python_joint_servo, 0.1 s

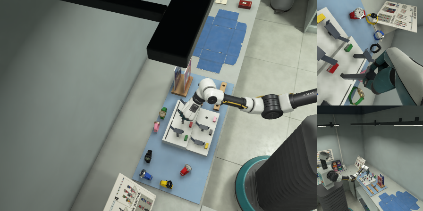R joints 49 -1 65 22 -79 -79, 684 -177 171, 43 -23 -87, 31 94 -10, 3, tips 15 31 124, 17 53 126, 6 45 63, -10 42 56, -22 42 51. Torso joints 450. Base. Camera 696 453 1397, 9 -49 -87, -100 -7 -7
arm.servo_j([0.855, -0.014, 1.129, 0.386, -1.386, -1.387])
arm.gripper.move(0.003)
arm.move_thumb(0.015, 0.031, 0.124)
arm.move_index(0.017, 0.053, 0.126)
arm.move_middle(0.006, 0.045, 0.063)
arm.move_ring(-0.010, 0.042, 0.056)
arm.move_little(-0.022, 0.042, 0.051)
torso.move(0.450)
base.move(0.000, 0.000, 0.000)

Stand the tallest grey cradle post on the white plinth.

arm.servo_j([0.861, -0.026, 1.110, 0.360, -1.375, -1.382])
arm.gripper.move(0.000)
arm.move_thumb(0.016, 0.040, 0.122)
arm.move_index(0.019, 0.041, 0.121)
arm.move_middle(0.006, 0.045, 0.062)
arm.move_ring(-0.011, 0.042, 0.056)
arm.move_little(-0.021, 0.041, 0.051)
